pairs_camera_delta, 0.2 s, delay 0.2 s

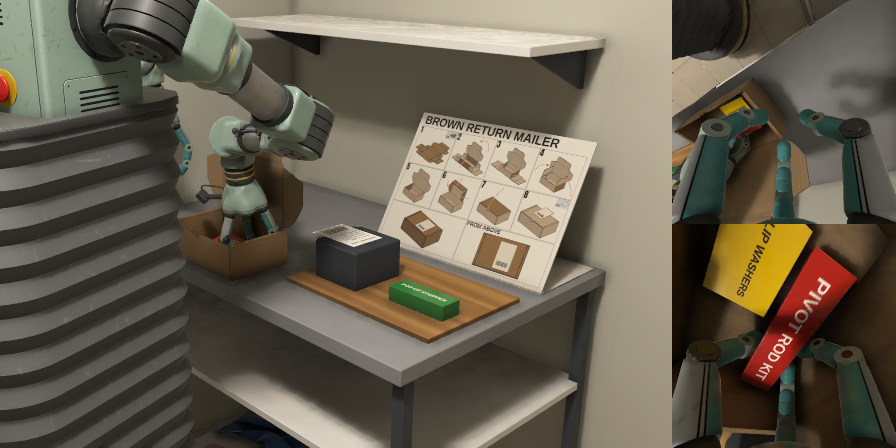R -173 50 1661, 10 91 41, 71 -35 61, 35, tips 0 -35 146, 15 15 143, -15 14 143. L -359 -112 1722, 14 94 31, -69 -13 71, 42, tips 0 29 147, 25 -15 147, -25 -14 147. Base. Camera 592, 1 -95 -31

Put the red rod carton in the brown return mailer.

R: position x=+0 y=+2 z=+1 rotation rx=+0.1 ry=+0.2 rz=-0.3 grip=+1 thumb thumb_x=+0 thumb_y=-2 thumb_z=+0 index index_x=+1 index_y=+1 index_z=+0 middle middle_x=-1 middle_y=+1 middle_z=+0 | L: position x=+0 y=+0 z=+0 index index_x=+1 index_y=-1 index_z=+0 middle middle_x=+0 middle_y=+0 middle_z=+0 | base forward=+0 left=+0 turn_left=+0.0
